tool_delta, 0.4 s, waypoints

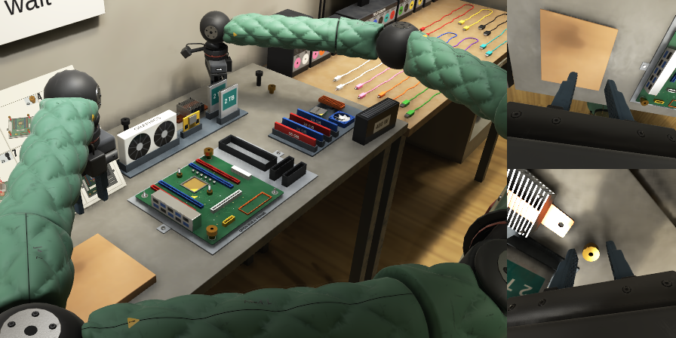R -85 799 1529, 0 100 0, -22 0 98, 44. L -273 648 819, 1 100 0, 65 0 76, 42. Camera 823, 2 57 82, 100 -3 0

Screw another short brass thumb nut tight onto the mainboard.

R501500500500500500462 L499500500
